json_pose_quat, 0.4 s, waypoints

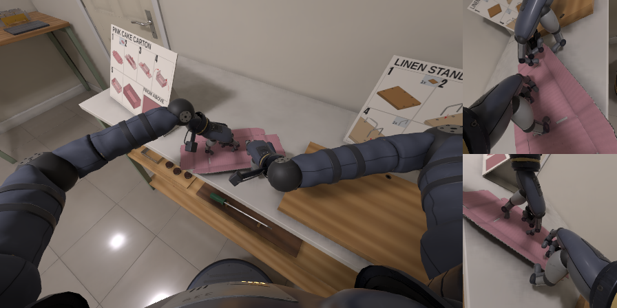R 457 -95 28, 27 4 -96, 95 15 27, 24, tips 16 20 106, 16 74 107, 6 43 74, -10 40 66, -22 39 59. L 521 -2 10, 8 0 -100, -9 100 -1, 41, tips 15 -8 117, 15 -85 118, 6 -44 74, -10 -41 66, -22 -39 60. Base. Head -4 53. Camera 117 -5 518, 61 -4 -79, -7 -100 0
{"right": {"position": [0.457, -0.095, 0.028], "rotation": [0.090, 0.645, 0.752, 0.102], "gripper": 0.024, "thumb": [0.016, 0.020, 0.106], "index": [0.016, 0.074, 0.107], "middle": [0.006, 0.043, 0.074], "ring": [-0.010, 0.040, 0.066], "little": [-0.022, 0.039, 0.059]}, "left": {"position": [0.521, -0.002, 0.010], "rotation": [0.041, -0.043, 0.998, -0.002], "gripper": 0.041, "thumb": [0.015, -0.008, 0.117], "index": [0.015, -0.085, 0.118], "middle": [0.006, -0.044, 0.074], "ring": [-0.010, -0.041, 0.066], "little": [-0.022, -0.039, 0.060]}, "base": [0.000, 0.000, 0.000], "head": [-0.072, 0.919]}

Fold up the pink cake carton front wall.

{"right": {"position": [0.481, -0.094, 0.036], "rotation": [0.099, 0.646, 0.749, 0.114], "gripper": 0.019, "thumb": [0.017, 0.025, 0.105], "little": [-0.021, 0.040, 0.060]}, "left": {"position": [0.520, -0.001, -0.015], "rotation": [0.029, -0.039, 0.999, 0.000], "gripper": 0.038, "thumb": [0.018, -0.012, 0.118], "index": [0.017, -0.088, 0.120], "little": [-0.021, -0.039, 0.060]}}
